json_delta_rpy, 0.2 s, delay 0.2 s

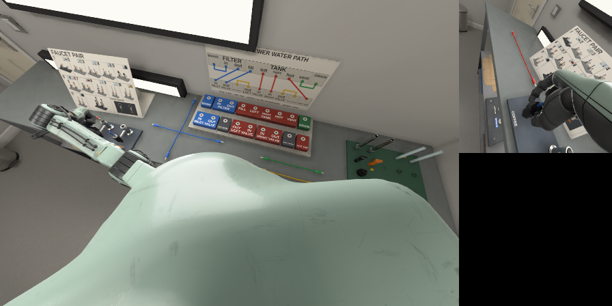R 707 486 990, 0 0 -100, 98 18 0, 11, tips 6 35 148, 33 77 150, 8 53 87, -13 49 78. Base. Camera 86 -19 1641, 38 -14 -91, -34 -94 0

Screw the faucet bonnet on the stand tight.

{"arm": {"grip": 0.01, "thumb": {"thumb_x": 1.4, "thumb_y": -3.7, "thumb_z": 0.7}, "index": {"index_x": -3.2, "index_y": 4.0, "index_z": 0.8}}}
